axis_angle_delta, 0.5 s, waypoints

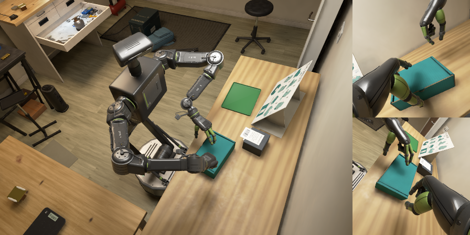R 520 -223 1019, -1 -5 -100, 21 98 -5, 11, tips 15 28 124, 15 65 125, 6 44 74, -10 40 66, -22 39 60. L 437 -55 978, 27 -31 -91, -94 14 -33, 96, tips 15 12 123, 24 -104 125, 7 -106 125, -10 -40 66, -21 -39 60. Base. Camera 751 -705 2138, -36 49 -79, 87 47 -11

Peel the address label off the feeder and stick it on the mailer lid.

right position: 0.0 0.0 0.0; rotation: 0.06 -1.00 0.08 0.1; gripper: 1.1; thumb: 0.0 0.0 0.0; index: 0.0 0.0 0.0; middle: 0.0 0.0 0.0; ring: 0.0 0.0 0.0; little: 0.0 0.0 -0.1
left position: -0.3 4.6 0.6; rotation: 0.07 -0.99 0.09 11.0; gripper: 5.5; thumb: 0.0 -3.0 0.2; index: 0.0 2.0 0.0; middle: 0.0 2.3 0.0; ring: 0.0 0.0 0.0; little: 0.0 0.0 -0.1
base: 0.0 0.0 0.0
